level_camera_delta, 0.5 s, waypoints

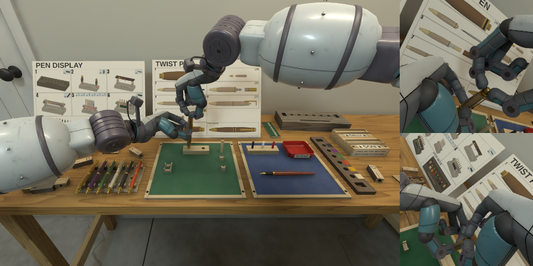R -28 280 539, 1 100 -1, -60 1 80, 0, tips 24 44 133, 28 70 135, 9 56 79. L -28 338 540, 90 42 8, 13 -9 -99, 0, tips 25 -43 134, 28 -71 136, 9 -55 79. Base. Head 0 32. Camera 420, 0 53 85, 100 0 0

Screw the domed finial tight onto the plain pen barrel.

R500500497502607499501t502510495i502490495m500500500 L499499500499500500499t505482492i505523483m500500501 B500499500 E500500
